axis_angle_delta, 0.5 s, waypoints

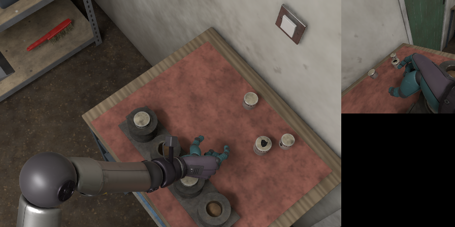R 662 166 129, 68 47 -56, 57 -82 1, 39, tips 15 10 124, 15 84 125, 6 44 74, -10 41 66, -22 39 59. Camera 344 -130 1329, 21 34 -92, 84 -54 -1

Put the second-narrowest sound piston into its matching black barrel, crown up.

position: 18.8 7.1 -5.0; rotation: 0.99 -0.15 -0.04 0.8; gripper: 3.9; thumb: 0.0 0.0 0.0; index: 0.0 0.0 0.0; middle: 0.0 0.0 0.0; ring: 0.0 -0.1 0.0; little: 0.0 0.0 0.0
